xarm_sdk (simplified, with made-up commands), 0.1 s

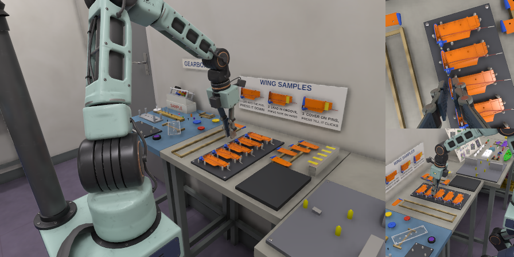R 519 122 58, 22 0 -97, -1 -100 0, 11. Base. Camera -116 -423 423, 59 71 -38, 75 -66 -7
arm.set_servo_cartesian([518.8, 122.1, 58.3, 180.0, -13.0, -0.8])
arm.set_gripper_position(68)
base.move(0.0, 0.0, 0.0)

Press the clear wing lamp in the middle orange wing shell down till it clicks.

arm.set_servo_cartesian([518.0, 122.4, 56.5, 179.8, -13.7, -1.1])
base.move(0.0, -0.1, 0.0)
